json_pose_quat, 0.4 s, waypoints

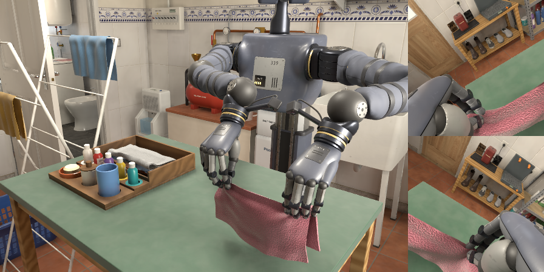R 649 209 156, 4 14 -99, 100 -1 4, 0, tips 16 43 123, 23 55 126, 4 55 126, -13 47 122, -28 49 109. L 659 379 156, 4 -14 -99, -100 1 -5, 0, tips 14 -43 123, 21 -55 126, 3 -56 126, -13 -48 122, -27 -50 109. Base. Camera 1237 634 507, -73 -61 -32, -64 77 -1
{"right": {"position": [0.649, 0.209, 0.156], "rotation": [0.035, -0.707, -0.703, -0.064], "gripper": 0.000, "thumb": [0.016, 0.043, 0.123], "index": [0.023, 0.055, 0.126], "middle": [0.004, 0.055, 0.126], "ring": [-0.013, 0.047, 0.122], "little": [-0.028, 0.049, 0.109]}, "left": {"position": [0.659, 0.379, 0.156], "rotation": [0.033, 0.700, -0.710, 0.065], "gripper": 0.000, "thumb": [0.014, -0.043, 0.123], "index": [0.021, -0.055, 0.126], "middle": [0.003, -0.056, 0.126], "ring": [-0.013, -0.048, 0.122], "little": [-0.027, -0.050, 0.109]}, "base": [0.000, 0.000, 0.000]}

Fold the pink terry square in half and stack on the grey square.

{"right": {"position": [0.649, 0.208, 0.197], "rotation": [0.035, -0.707, -0.704, -0.063], "thumb": [0.020, 0.075, 0.105], "index": [0.019, 0.032, 0.115], "middle": [0.005, 0.043, 0.120], "little": [-0.027, 0.049, 0.109]}, "left": {"position": [0.659, 0.380, 0.198], "rotation": [0.033, 0.700, -0.710, 0.064], "thumb": [0.020, -0.074, 0.105], "index": [0.019, -0.032, 0.115], "middle": [0.004, -0.043, 0.120], "little": [-0.027, -0.049, 0.109]}}
